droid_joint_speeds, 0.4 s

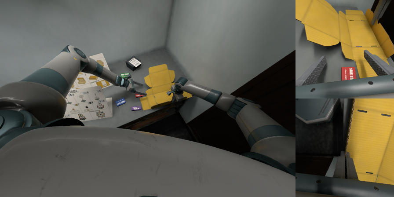R joints 46 26 -82 84 53 -76 -57, 539 -140 44, -3 -1 -100, 89 45 -3, 2. L joints 69 28 -142 68 48 30 41, 604 140 56, 21 -75 -62, -86 -44 24, 118. Torso joints 931. Base. Camera 119 12 875, 44 8 -90, 18 -98 0

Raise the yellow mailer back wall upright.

[0.00, 0.00, 0.00, 0.00, 0.00, 0.00, 0.00, 1.00, -0.30, -0.32, 0.30, -0.72, -0.36, 0.20, 0.45, 0.44, -0.001, 0.000, 0.000, 0.000]
